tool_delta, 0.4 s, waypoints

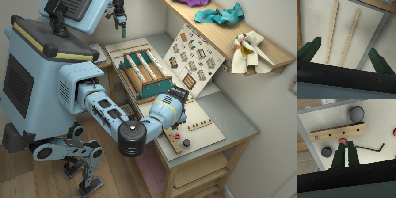R 146 900 706, 0 100 0, -45 0 89, 9. L -166 821 1443, 0 100 0, -45 0 89, 110. Base. Camera 992, 2 71 70, 100 -3 0

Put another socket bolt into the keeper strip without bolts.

R453629453500500463491 L500500500 B500500500
